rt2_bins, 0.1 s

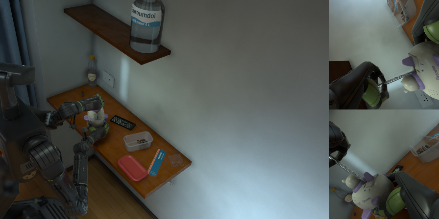R 459 16 80, 46 88 -11, 89 -46 -3, 73, tips 16 3 125, 21 92 126, 4 90 125, -12 85 121, -28 104 102. L 476 29 240, 75 63 -17, -65 75 -8, 0, tips 16 -35 106, 19 -52 108, 7 -45 62, -10 -43 56, -22 -42 51. Base. Camera -286 -1063 1271, 61 49 -62, 71 -69 14

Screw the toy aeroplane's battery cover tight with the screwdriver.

0 128 128 128 128 128 128 101 128 128 128 128 128 128 128 128 128 128 128 128 128 128 128 128 128 128 128 128 128 255 128 128 128 128 128 128 128 128 128 128 128 128 128 128 128 128 128 128
